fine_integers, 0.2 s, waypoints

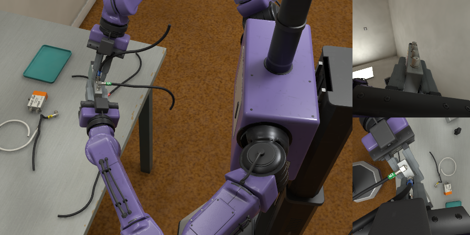R 493 -4 1150, 25 38 -89, 97 -5 25, 12. L 506 3 1109, 31 -95 0, 92 30 26, 24. Camera 231 833 2049, 4 -63 -78, -99 -11 4
49305,-396,114961,-20986,-20947,-6941,1172,50600,348,110909,11184,11734,-7771,2405

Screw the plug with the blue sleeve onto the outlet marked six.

48760,-284,114912,-25218,-15078,-7833,0,50586,339,110941,11142,11751,-7760,39
